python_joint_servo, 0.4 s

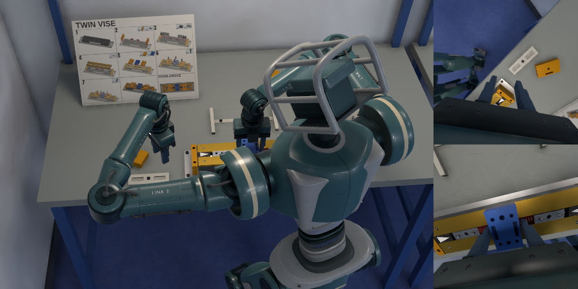R joints 96 8 -102 109 -88 77 120, 328 37 69, 0 0 -100, -34 -94 0, 62. L joints 111 81 -97 127 -79 99 -33, 332 330 179, 0 -1 -100, 98 19 0, 39. Torso joints 398. Base. Camera -687 597 1409, 60 -26 -75, -41 -91 -1
right.servo_j([1.677, 0.148, -1.783, 1.909, -1.539, 1.352, 2.097])
right.gripper.move(0.062)
left.servo_j([1.940, 1.417, -1.694, 2.215, -1.377, 1.721, -0.571])
left.gripper.move(0.039)
torso.move(0.398)
base.move(0.000, 0.000, 0.000)

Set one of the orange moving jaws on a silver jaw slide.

right.servo_j([1.706, 0.158, -1.749, 1.915, -1.499, 1.379, 2.089])
right.gripper.move(0.070)
